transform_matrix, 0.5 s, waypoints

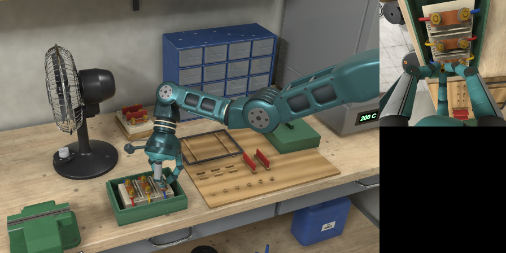R 588 113 83, 0 0 -100, 33 -94 0, 10, tips 0 -13 152, 11 6 152, -11 7 152. Base. Camera 12 836 833, 48 -70 -53, -82 -57 2
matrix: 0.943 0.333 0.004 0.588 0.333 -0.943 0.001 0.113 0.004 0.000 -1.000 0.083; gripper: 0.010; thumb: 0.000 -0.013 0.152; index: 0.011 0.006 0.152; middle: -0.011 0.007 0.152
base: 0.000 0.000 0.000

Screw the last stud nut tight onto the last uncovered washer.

matrix: 0.943 0.332 0.004 0.588 0.332 -0.943 0.001 0.113 0.004 0.000 -1.000 0.078; gripper: 0.000; thumb: 0.000 -0.008 0.150; index: 0.005 0.001 0.148; middle: -0.005 0.002 0.148
